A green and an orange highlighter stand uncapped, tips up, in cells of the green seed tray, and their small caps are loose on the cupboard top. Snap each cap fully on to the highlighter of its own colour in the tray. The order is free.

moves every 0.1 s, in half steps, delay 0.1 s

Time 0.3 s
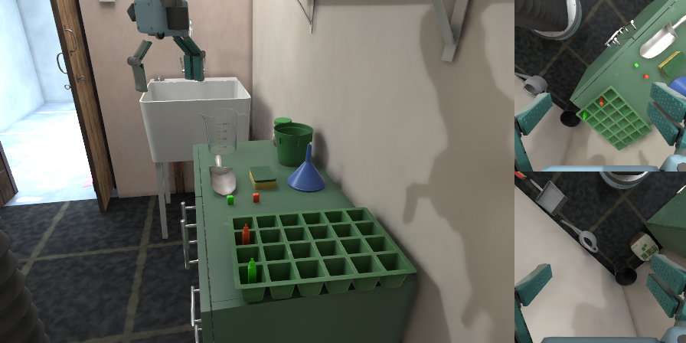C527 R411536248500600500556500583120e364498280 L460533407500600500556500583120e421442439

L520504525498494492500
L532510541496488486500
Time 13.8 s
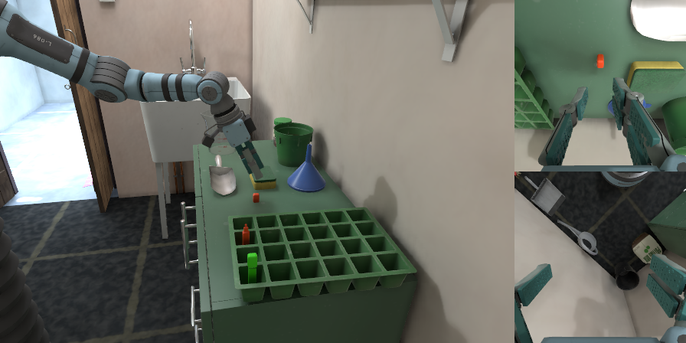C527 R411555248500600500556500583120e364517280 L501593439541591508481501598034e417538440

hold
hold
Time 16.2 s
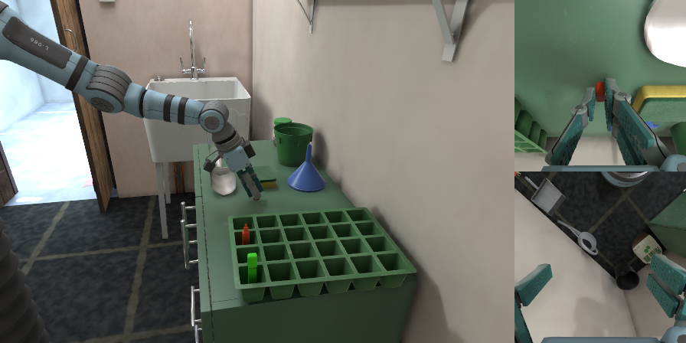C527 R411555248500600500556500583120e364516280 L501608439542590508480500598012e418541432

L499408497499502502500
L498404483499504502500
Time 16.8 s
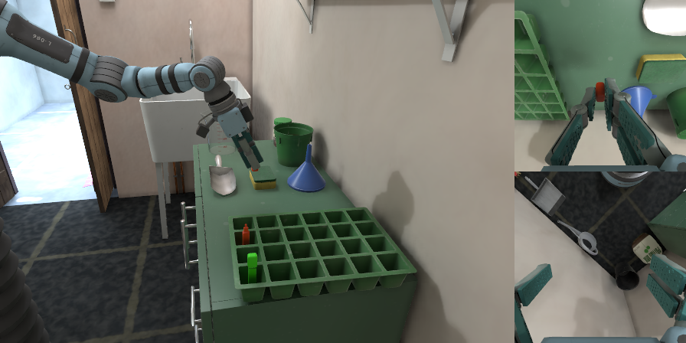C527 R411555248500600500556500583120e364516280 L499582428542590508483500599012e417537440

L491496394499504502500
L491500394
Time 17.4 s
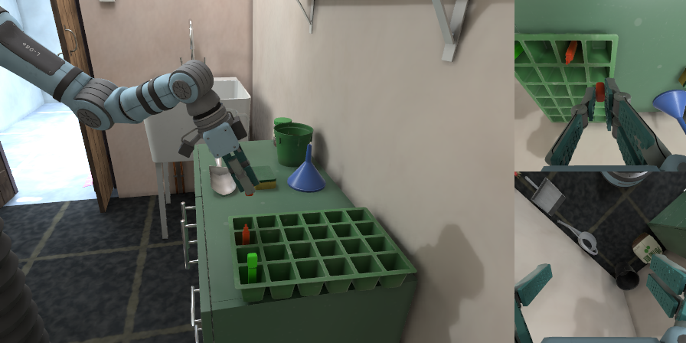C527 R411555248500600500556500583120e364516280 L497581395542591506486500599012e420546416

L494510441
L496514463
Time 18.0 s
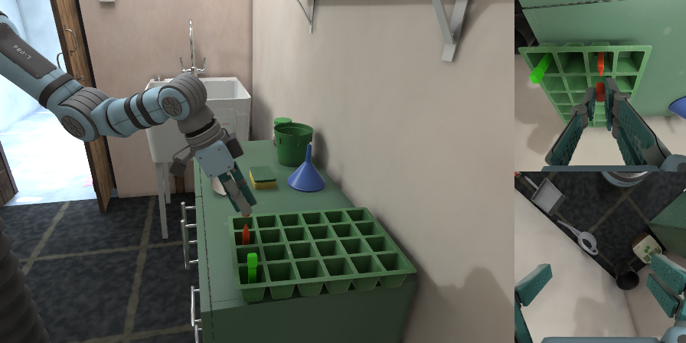C527 R411555248500600500556500583120e364516280 L496585383542591505488500599012e419547405

hold
L499512502
L498522503
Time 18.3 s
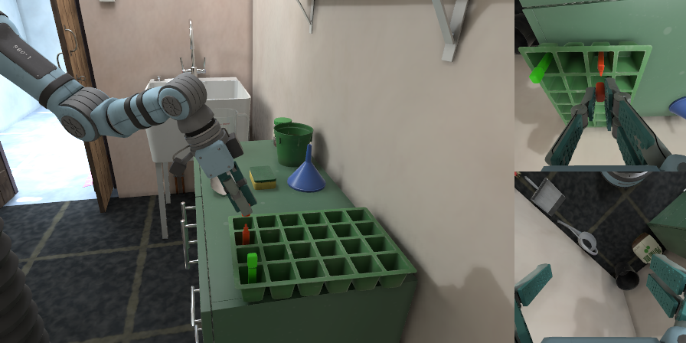C527 R411555248500600500556500583120e364516280 L496585383542591505488500599012e419547405

L499524502
L500524500
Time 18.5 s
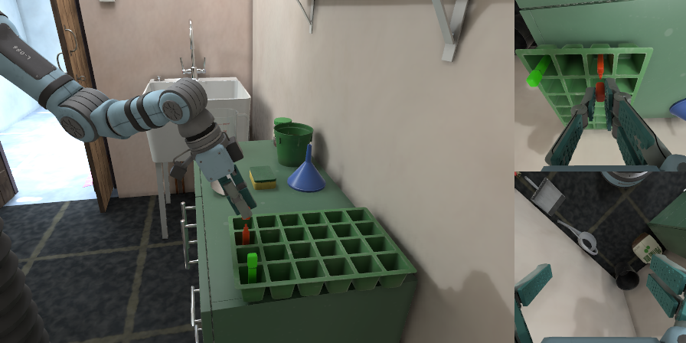C527 R411555248500600500556500583120e364516280 L495587383542591505488500599012e418548405

L500520500
L497514501
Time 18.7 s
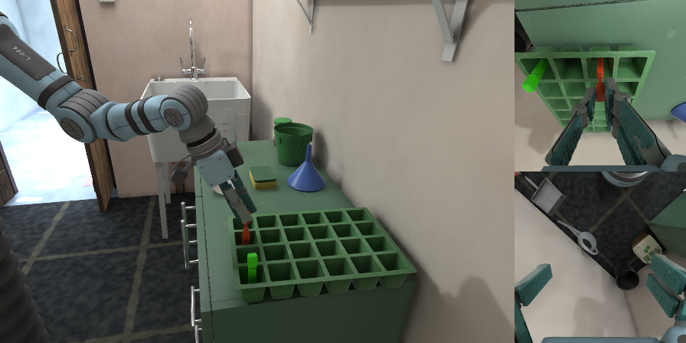C527 R411555248500600500556500583120e364516280 L496590383542591505488500599012e418548405

L498510499
L500508500
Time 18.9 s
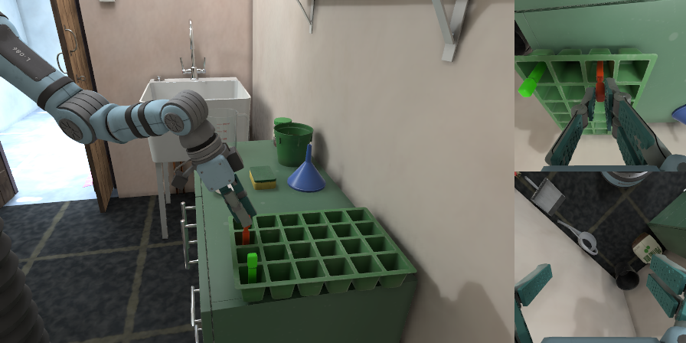C527 R411555248500600500556500583120e364516280 L495592383542591505488500599012e417549405

L500504500
hold
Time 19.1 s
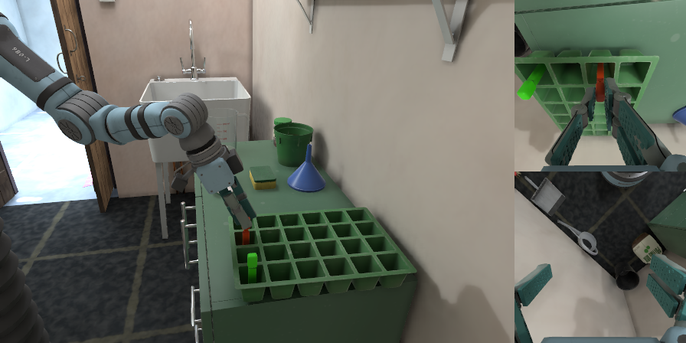C527 R411555248500600500556500583120e364516280 L496593383542591505488500599012e417549405

hold
L500506500
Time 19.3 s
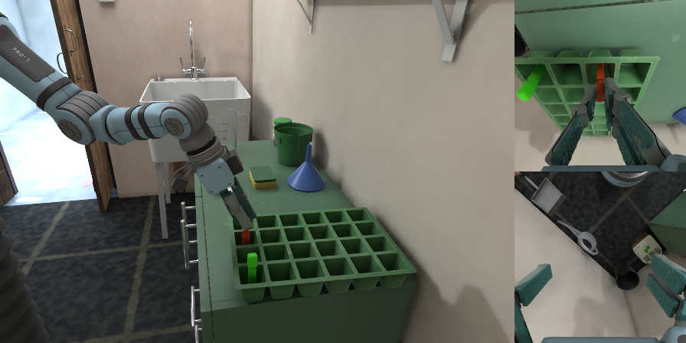C527 R411555248500600500556500583120e364516280 L496593383542591505488500599012e417549405

L500512500
L500512500
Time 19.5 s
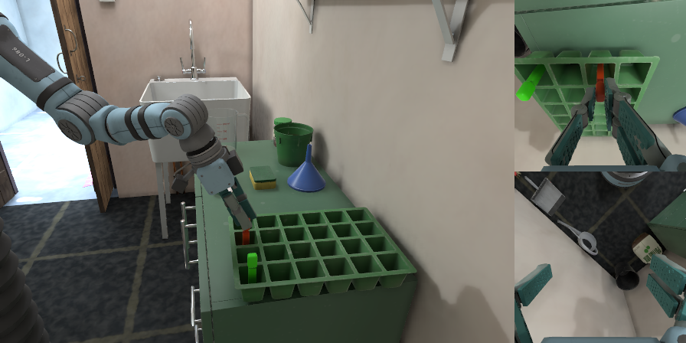C527 R411555248500600500556500583120e364516280 L496594383542591505488500599012e417549404

L497512501
L497516501
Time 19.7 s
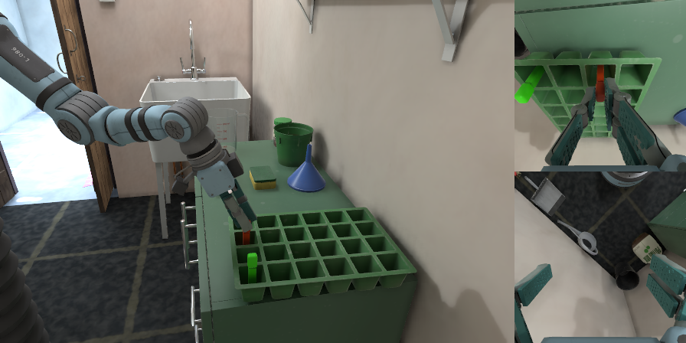C527 R411555248500600500556500583120e364516280 L496594383542590505488500599012e417549404

hold
L502516501
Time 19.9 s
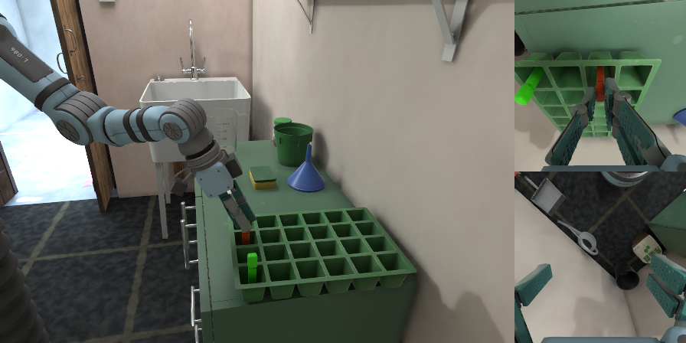C527 R411555248500600500556500583120e364516280 L495594383543590505488500599012e416550404

L502514501
L502506501
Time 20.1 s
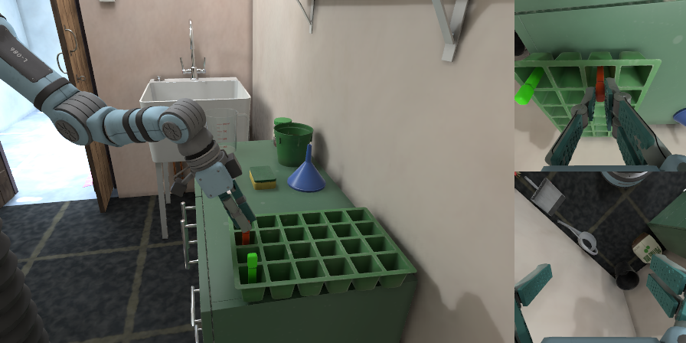C527 R411555248500600500556500583120e364516280 L495594383543590505488500599012e416550404

L502498501
L502494501
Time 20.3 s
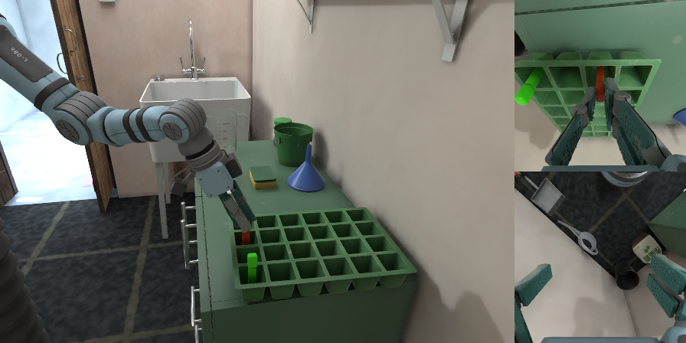C527 R411555248500600500556500583120e364517280 L495594383543590505488500599012e416550404

L500492500
L497492501
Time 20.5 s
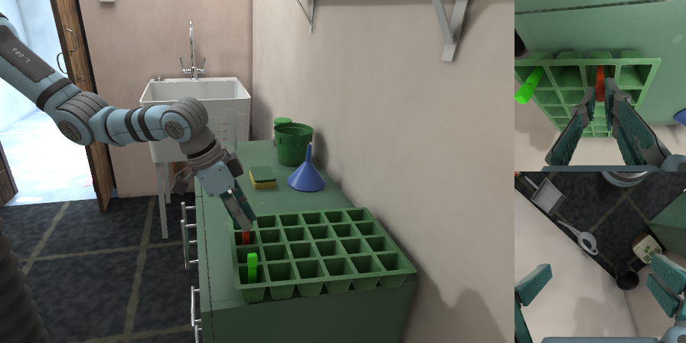C527 R412555248500600500556500583120e364516280 L496594383542591505488500599012e417549405

hold
hold
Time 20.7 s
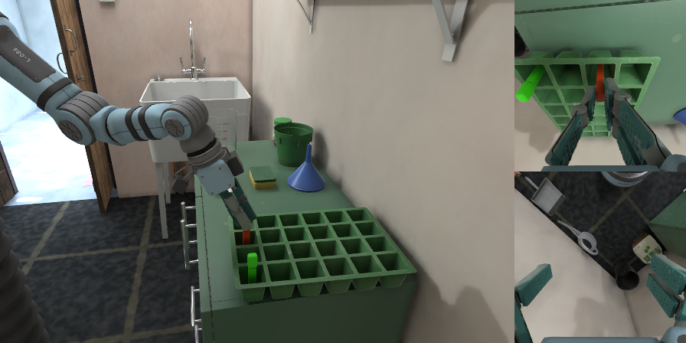C527 R411555248500600500556500583120e364516280 L496593383542591505488500599012e417549405

hold
L500506500
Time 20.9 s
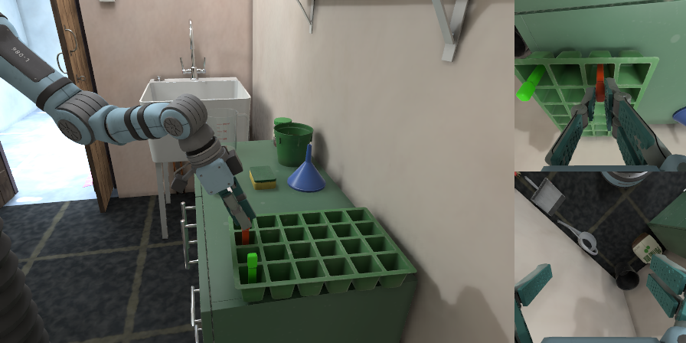C527 R411555248500600500556500583120e364516280 L495593383542591505488500599012e417549405

L500508500500498500522
L500506500
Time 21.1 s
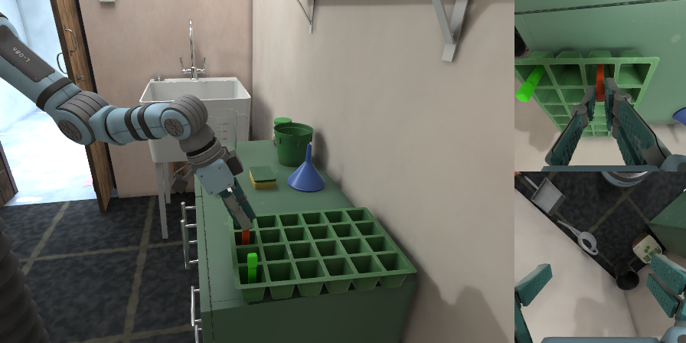C527 R411555248500600500556500583120e364516280 L495594383542591505488500599012e417549405

hold
hold
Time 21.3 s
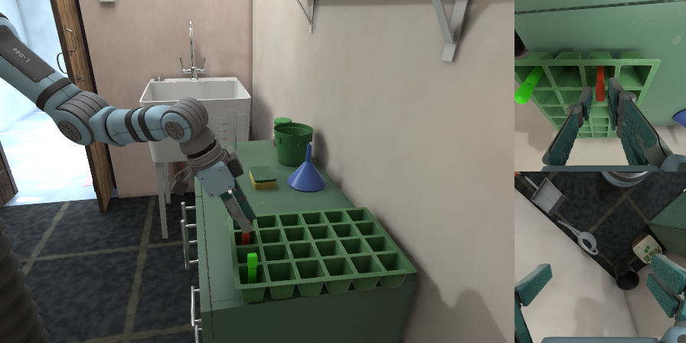C527 R411555248500600500556500583120e364516280 L496594383542591505487500599029e417549404

hold
hold
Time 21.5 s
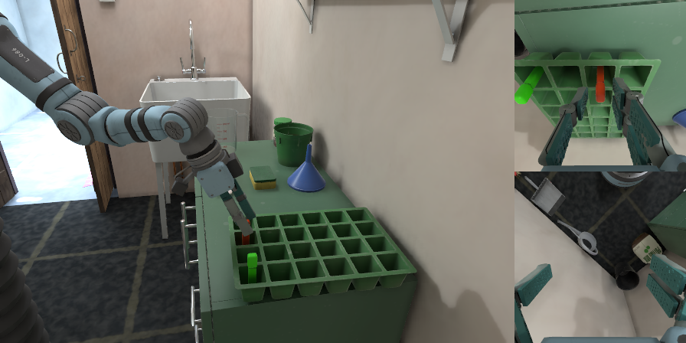C527 R411555248500600500556500583120e364516280 L495594383542591505487500599034e417549404

L500480500
L498456499
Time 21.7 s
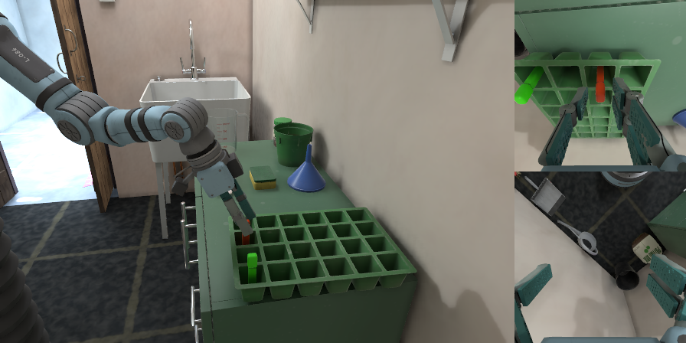C527 R411555248500600500556500583120e364516280 L495594383542591505487500599034e417549404

L491430500
L480414498500500500540
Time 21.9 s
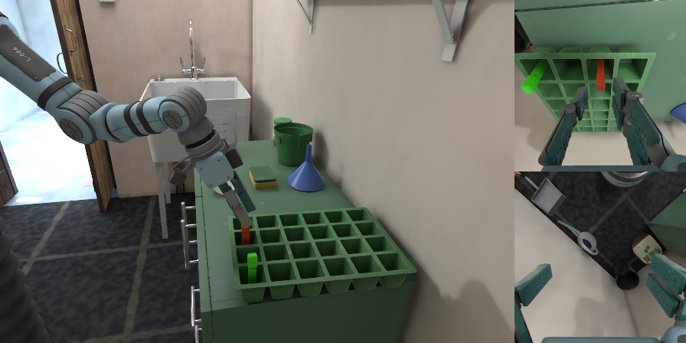C527 R411555248500600500556500583120e364516280 L495588383542591505487500599034e417549405

L471420495502500501540
L466438495501500503540
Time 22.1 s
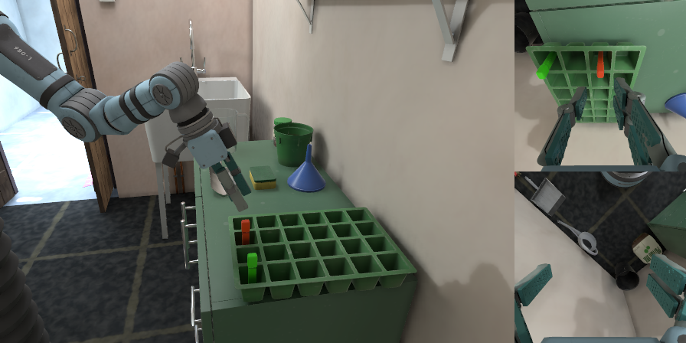C527 R411555248500600500556500583120e364516280 L492578383543590505487501599043e418548406

L472456496501500503540
L482476499501500503540
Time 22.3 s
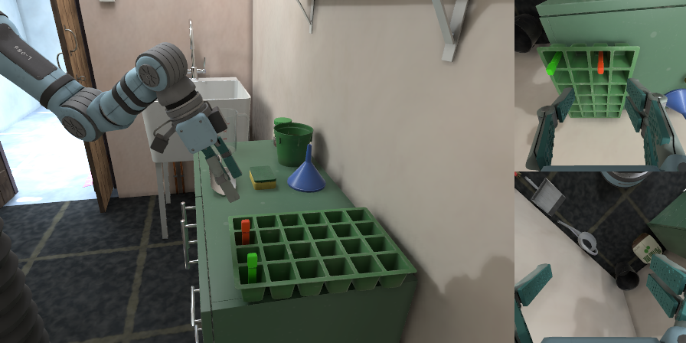C527 R411555248500600500556500583120e364516280 L488572382543590505487500599080e418548406

L491488500501500503530
hold
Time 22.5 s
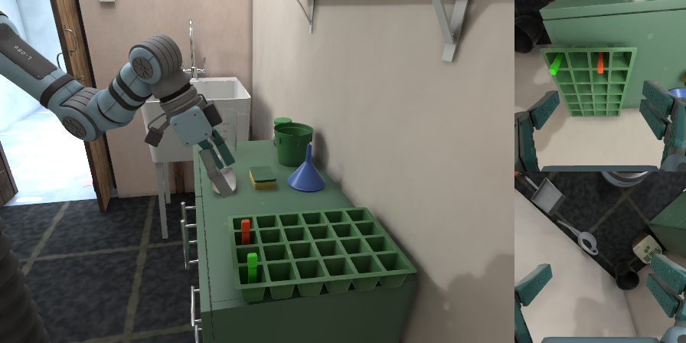C527 R411555248500600500556500583120e364516280 L487570382542590505487500599115e418548406

hold
hold
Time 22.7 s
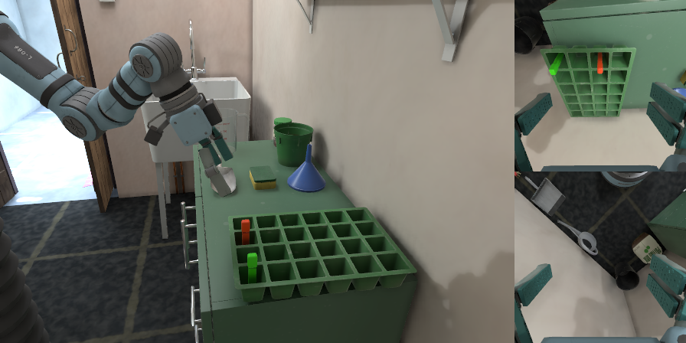C527 R411555248500600500556500583120e364516280 L487569382542591506487500599120e418548406

hold
hold
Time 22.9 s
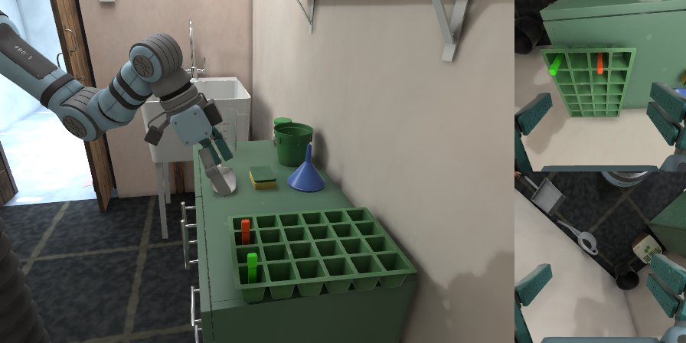C527 R411555248500600500556500583120e364516280 L487569382542591506487500599120e418548406

hold
hold
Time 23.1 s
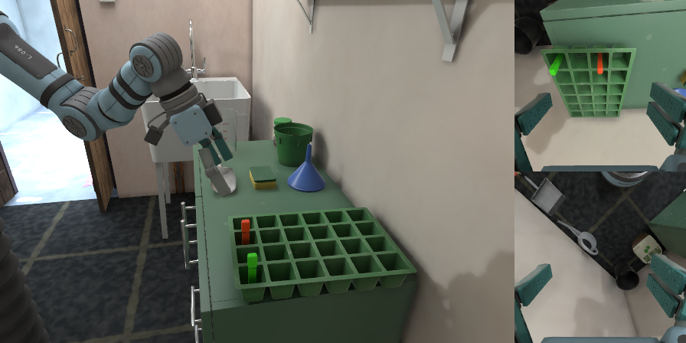C527 R411555248500600500556500583120e364516280 L487569382542591506487500599120e418548406

hold
hold
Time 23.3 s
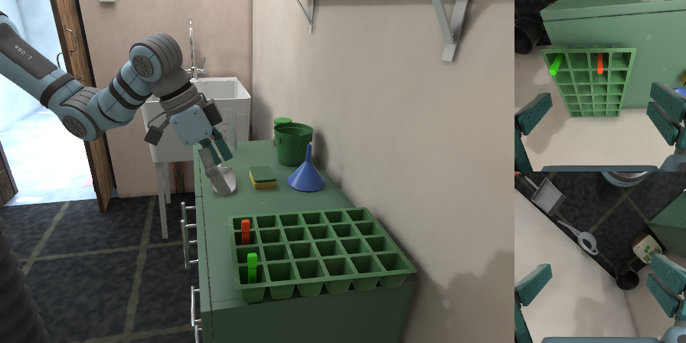C527 R411555248500600500556500583120e364516280 L487569382542591506487500599120e418548406

hold
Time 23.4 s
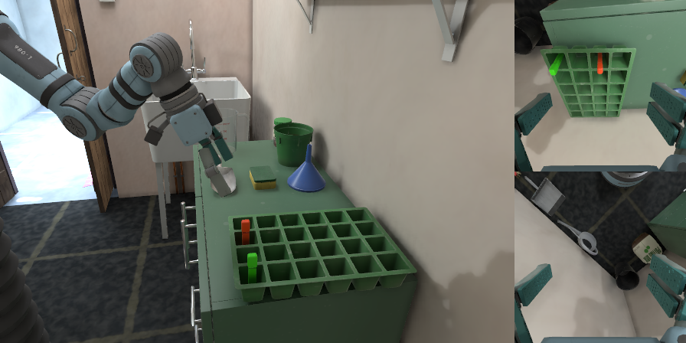C527 R411555248500600500556500583120e364516280 L487569382542591506487500599120e418548406

hold
hold
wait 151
done
